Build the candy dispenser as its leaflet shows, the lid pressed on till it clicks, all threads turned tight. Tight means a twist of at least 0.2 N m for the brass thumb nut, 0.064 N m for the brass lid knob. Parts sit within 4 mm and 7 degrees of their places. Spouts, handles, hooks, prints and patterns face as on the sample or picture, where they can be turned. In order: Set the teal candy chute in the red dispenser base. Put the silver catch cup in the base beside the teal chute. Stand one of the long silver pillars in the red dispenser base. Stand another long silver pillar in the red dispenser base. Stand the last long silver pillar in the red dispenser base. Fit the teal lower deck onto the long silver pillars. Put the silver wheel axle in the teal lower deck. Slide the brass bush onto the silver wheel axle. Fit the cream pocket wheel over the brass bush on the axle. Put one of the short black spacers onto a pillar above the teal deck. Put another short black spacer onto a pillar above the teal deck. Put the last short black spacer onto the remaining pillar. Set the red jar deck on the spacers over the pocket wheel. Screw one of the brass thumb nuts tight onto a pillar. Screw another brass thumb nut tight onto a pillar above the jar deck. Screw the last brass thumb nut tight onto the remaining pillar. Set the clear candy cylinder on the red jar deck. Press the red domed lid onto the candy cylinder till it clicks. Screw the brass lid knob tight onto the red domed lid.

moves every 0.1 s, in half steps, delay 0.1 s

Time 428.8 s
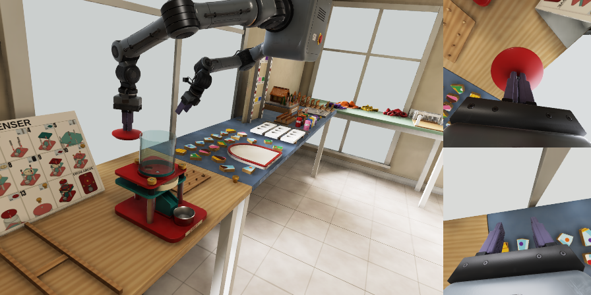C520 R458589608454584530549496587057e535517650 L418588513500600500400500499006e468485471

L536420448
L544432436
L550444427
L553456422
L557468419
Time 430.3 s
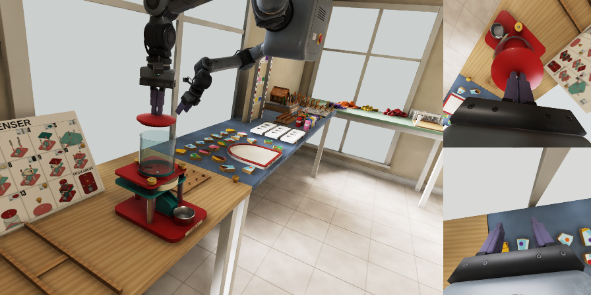C520 R458589608454584530549496587057e535517650 L458555453500600500400500500006e522453436

L506520491
L499512498
hold
hold
hold
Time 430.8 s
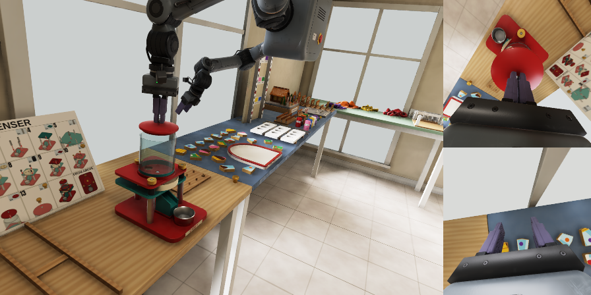C520 R458589608454584530549496587057e535517650 L460559449500600500400500500006e523453436

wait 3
L500502500
L500506500
L500508500
L500510500
L500510500
L500510500
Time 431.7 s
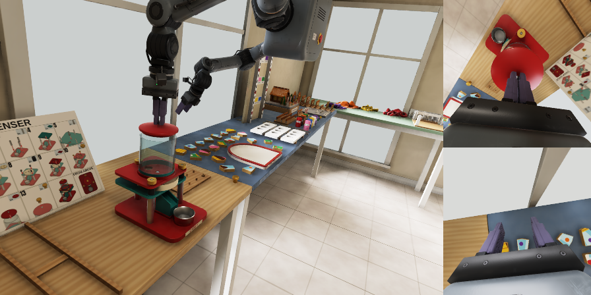C520 R458589608454584530549496587057e535517650 L460561449500600500400500499006e522453436

L500508500
L500508500
L500508500
L500508500
L500508500e502506499
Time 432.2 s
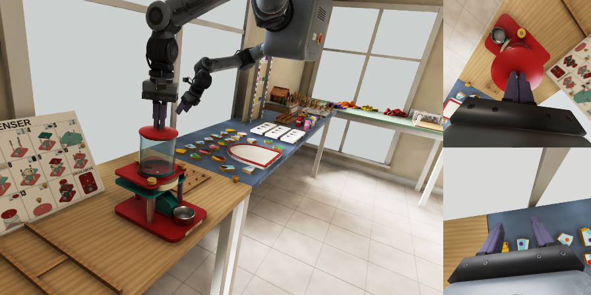C520 R458589608454584530549496587057e535517650 L460563450500600500400500500006e521454436

L500508500e502508499
L500506500
L500500500
hold
hold
hold
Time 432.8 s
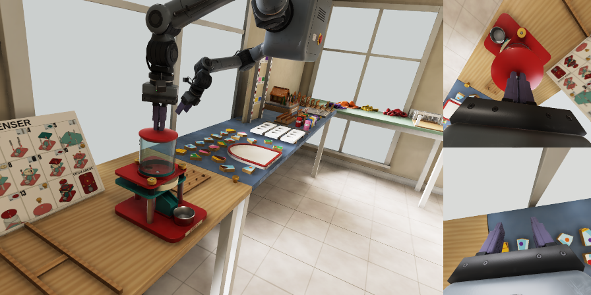C520 R458589608454584530549496587057e535517650 L460565450500600500400500500006e521455436

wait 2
L502500499
L502504499
L500508500
L500512500
L500516500
L502520499
L502522499
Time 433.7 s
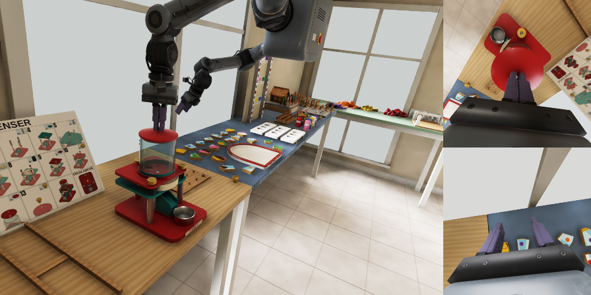C520 R457589607454584530549496587057e535517650 L460565450500600500400500500006e520455436

L502526499
L503528500
L503528500
hold
L503522500
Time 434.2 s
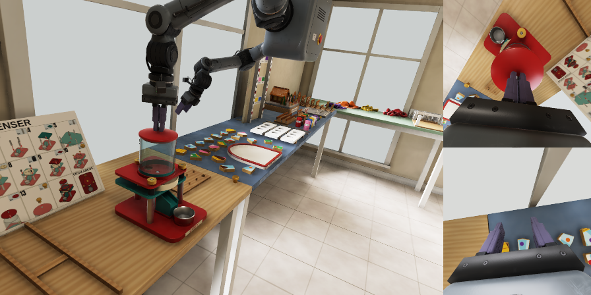C520 R457589607454584530549496587057e535517650 L460565449500600500400500500007e520455436

L503514500
L503508500
L502502499
hold
L500500500
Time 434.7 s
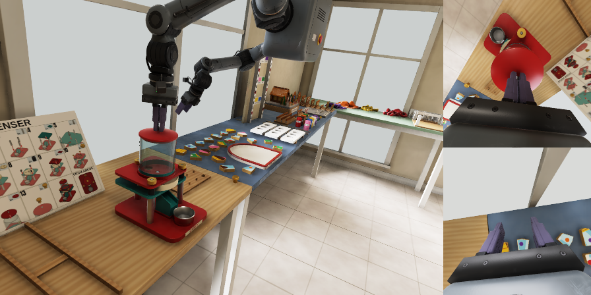C520 R458589608454584530549496587057e535518650 L460565449500600500400500500006e520455436

hold
hold
L500498500500500500522
L500496500
hold
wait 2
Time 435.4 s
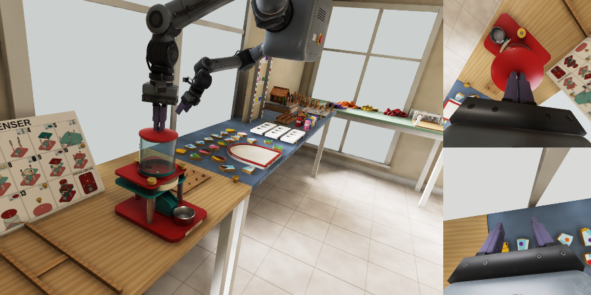C520 R458589608454584530549496587057e535517650 L460565449500600500400500500010e521455436

hold
hold
hold
L500490500
L500478500
L502458499
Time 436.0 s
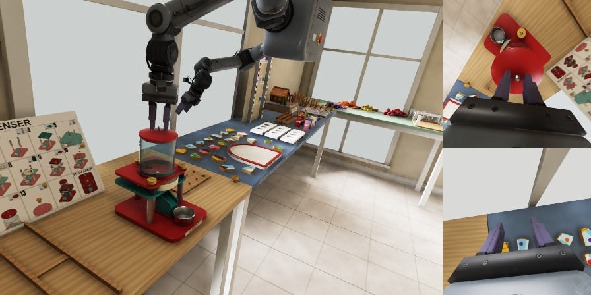C520 R458589608454584530549496587057e535517650 L460564450500600500400500500028e521454436

L501442502500500500520
L500434500e520492500
L500436500e517482502
L500452500e506476505
L500472500e499478506
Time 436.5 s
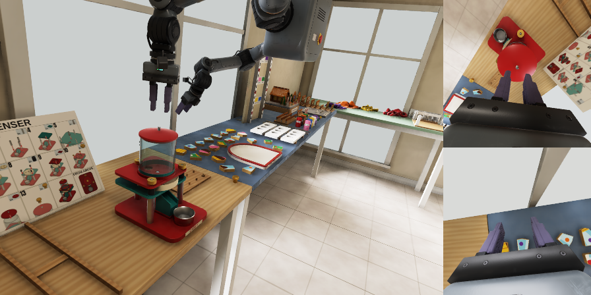C520 R458589608454584530549496587057e535517650 L460549449499600500400499499028e527450436

L500488500
hold
hold
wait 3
B499500499
B494500495
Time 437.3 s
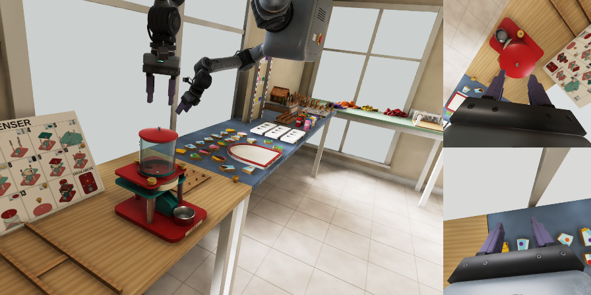C520 R458589608454584530549496587057e535517650 L460545449500600500400500499048e527447436

B488499490
B481499484
B475499479
B469499474
B464499470
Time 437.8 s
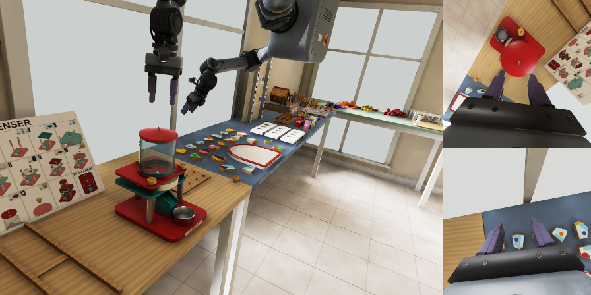C520 R466589610455584532553496585057e546517649 L462545451500600500400500504048e528447435

B458499465
B453499461
B448499457
B444499453
B441500450
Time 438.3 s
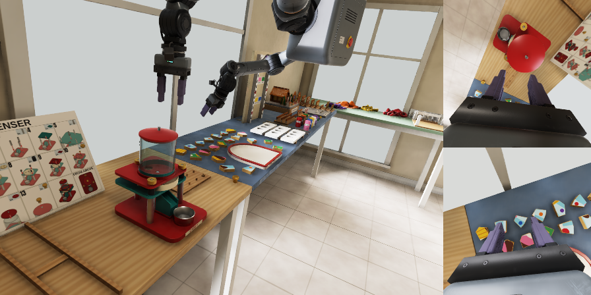C520 R494589612460584538564496577057e578517640 L467545456500600500402500518048e531447431

B437500447
B434500444
B432499443
B430500441
B429500440
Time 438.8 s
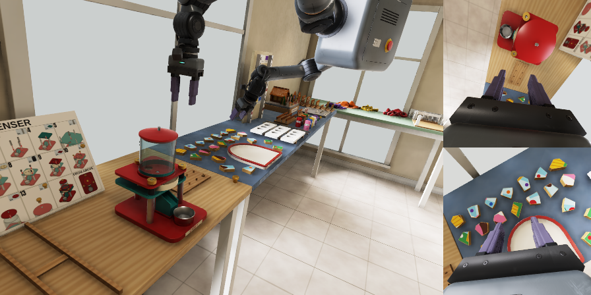C520 R535589609469584545578496562057e622517619 L476545462500600500407500538048e533447424

B428500439
B427500439
B428500440
B429500441
B431500442
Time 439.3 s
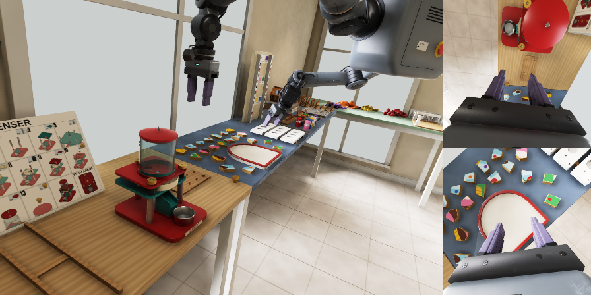C520 R579589595480584551591496542057e666517585 L488545465500600500419500558048e534447416

B434500444
B436499446
B439499449
B442499451
B447500455
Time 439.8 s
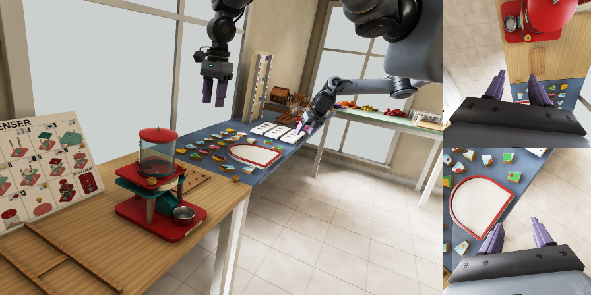C520 R615589574491584554597496522057e698517545 L499545466500600500433500574048e534447408

B451499459
B456499463
B461499467
B467499472
B473499477
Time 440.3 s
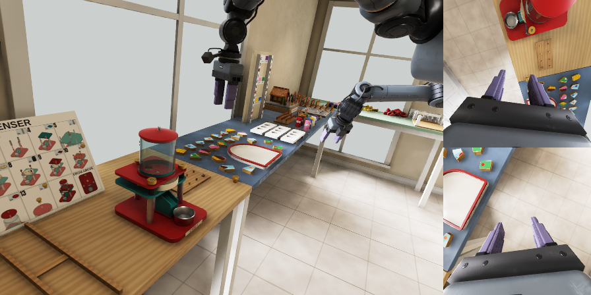C520 R638589554500584555600496507057e716517513 L507545466500600500445500583048e532447403

B479499482
B485499487
B491500493
hold
hold
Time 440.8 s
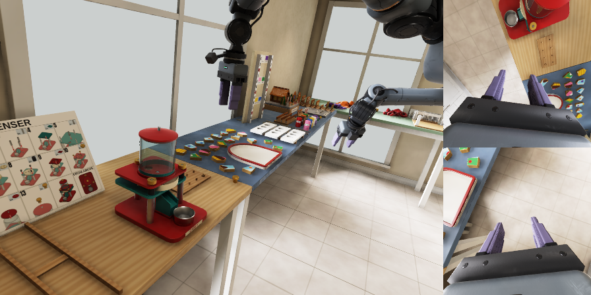C520 R646589545503584555600496500057e722517500 L510545465500600500450500587048e531447401

hold
hold
hold
L502508506
L504518512
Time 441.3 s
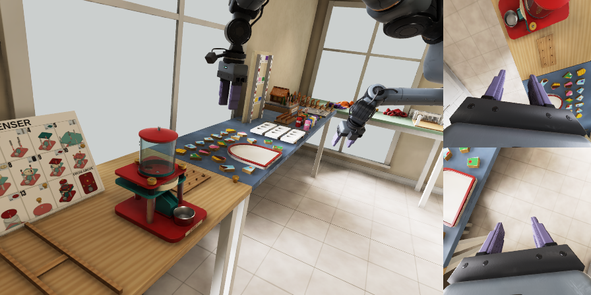C520 R646589546503584555600496500057e721517500 L510545465500600500450500587048e531447401

L509532521
L513546530
L517562542
L518574549
L520580553
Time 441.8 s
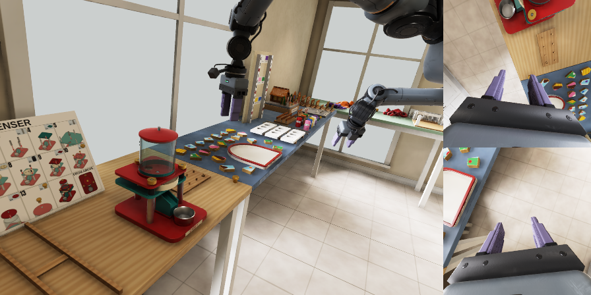C520 R646589546503584555600496500057e721517500 L513558474500600500450500587048e527452409

L521582554
L522582556
L521582554
L521582554
L521582557
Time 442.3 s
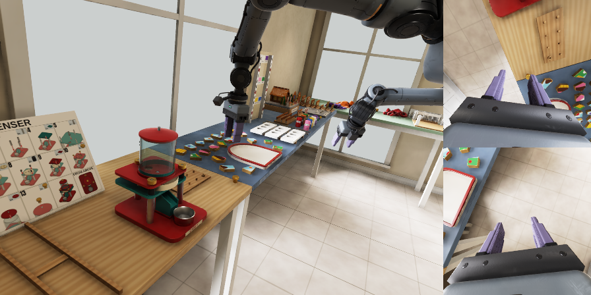C520 R646589546503584555600496500057e721517500 L519581489500600500450500587048e523464428

L522582556
L521582554
L521582554
L520582555
L521580554e530558575
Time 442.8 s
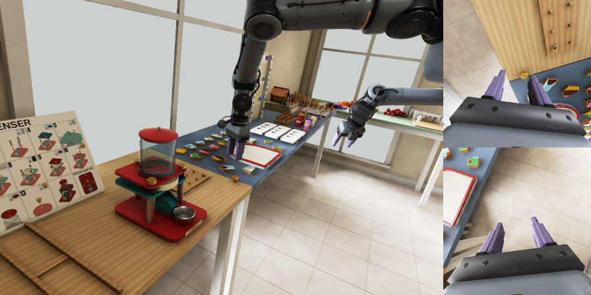C520 R646589546503584555600496500057e721517500 L525604504501600500450500587048e525480449

L520576550
L515564546
L514554535
L509536526
L505520516
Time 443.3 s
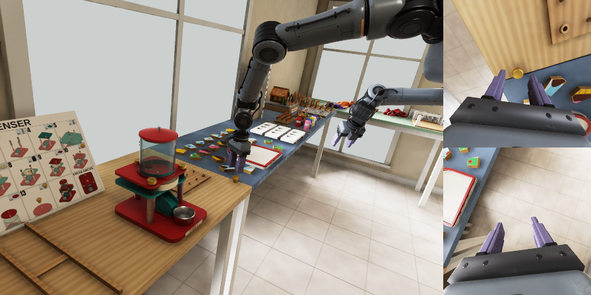C520 R646589546503584555600496500057e721517500 L530622516501600500450500587048e534495466

L501508504
hold
L500500500
hold
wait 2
L500508500498502501500
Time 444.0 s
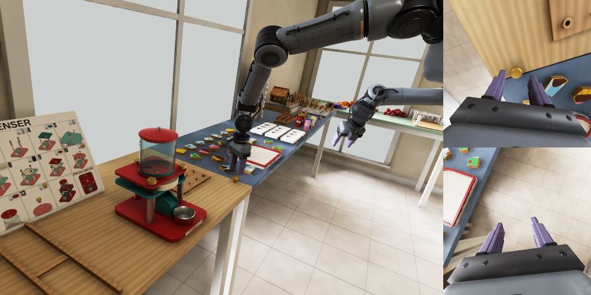C520 R646589546503584555600496500057e721517500 L531624517500600500450500587048e536497468

L503518500
L506530501
L504538499
L502534499
L500524500
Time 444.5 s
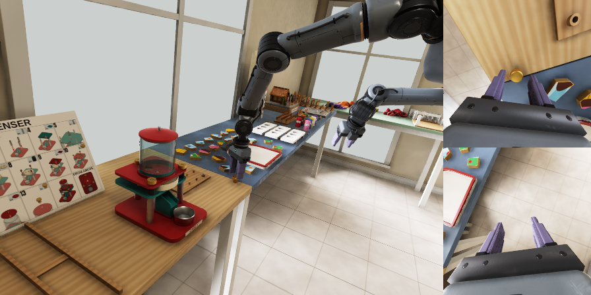C520 R646589546503584555600496500057e721517500 L531630517500600499451500587048e540502471

hold
hold
L500500500500500500469
hold
L500500500
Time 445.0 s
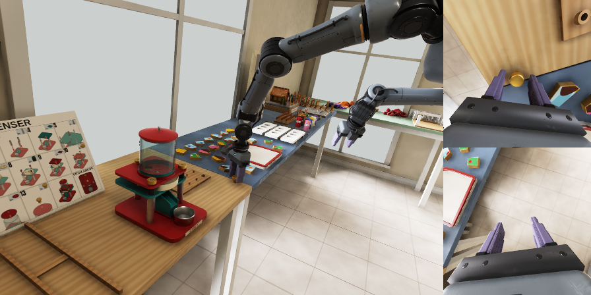C520 R646589546503584555600496500057e721517500 L532633517500600500451500587048e542504472

hold
hold
hold
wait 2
L500490500
L500476500
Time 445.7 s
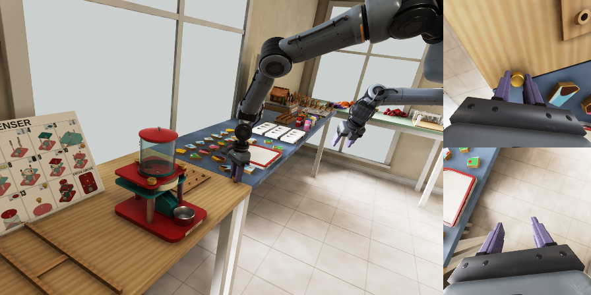C520 R646589546503584555600496500057e721517500 L532633517500600500451500587028e542504472

L498456501
L496438498500498500500
L486420488500492500500
L472412473499486498500
L458416459499478498500
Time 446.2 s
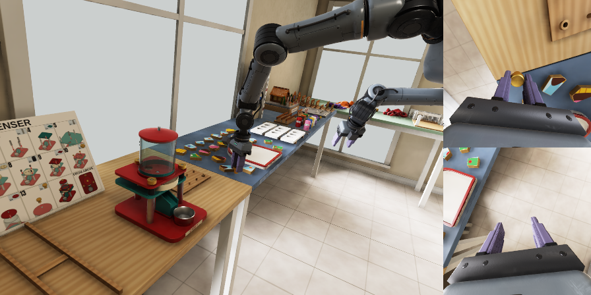C520 R646589546503584555600496500057e721517500 L530619516499600500449500586028e534494466

L447428447500472500500
L440436440500468500500
L436440439499466498500
L436440439499464498500
L436442439500464500500
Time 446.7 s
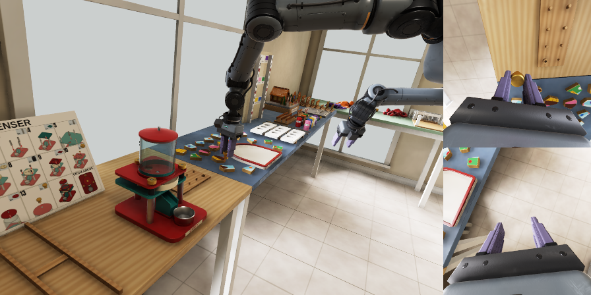C520 R646589546503584555600496501057e721517500 L515599502500600499428500569028e525479449

L437442437500466500500
L434440437500466500500
L436440439500466500500
L436442439500466500500e501470452
L436442439500466500500
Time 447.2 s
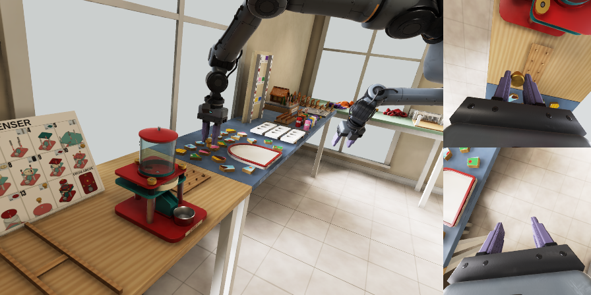C520 R646589546503584555600496501057e721517500 L497583485500600500409500541028e522466433

L437442437500466500500
L436440436498466501500
L436440439500464500500
L436440439500464500500
L436442439500466500500
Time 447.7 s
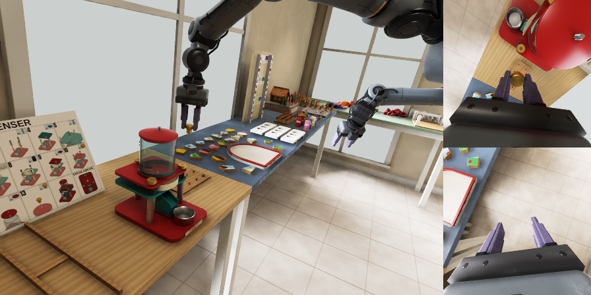C520 R646589546503584555600496501057e721517500 L479566468500600500400500509028e524459421

L436444439499468498500
L438446442500468500500
L450466450498472501500
L464492462498480501500
L480510480500488500500
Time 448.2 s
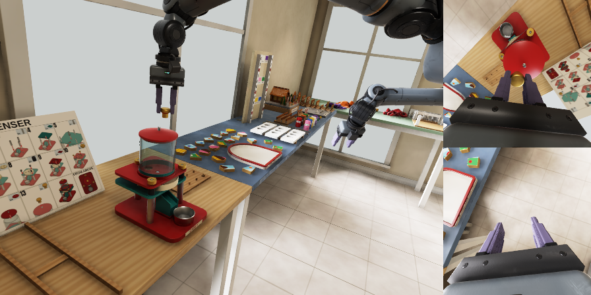C520 R646589545503584555600496501057e721517500 L463552452500600500402500479028e524456420

L492518493500496500500
L498514501
hold
hold
hold
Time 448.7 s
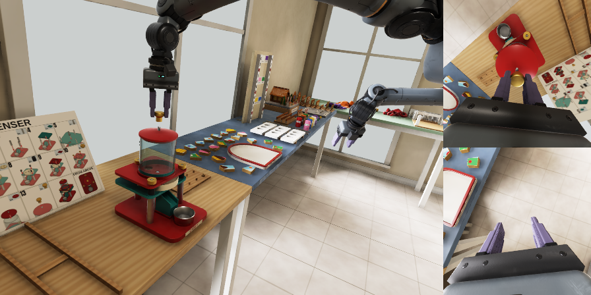C520 R646589546503584555600496500057e721517500 L460555450501600499404500474028e524458422

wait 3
L500502500
L502506499
L502510499
L502510499
L502510499
L502510499
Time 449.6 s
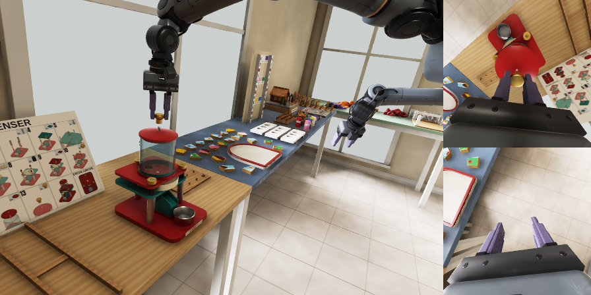C520 R646589546503584555600496500057e721517500 L460557450500600499403500474028e524459422

L502510499
L500508500
L500506500
L500506500
L500508500
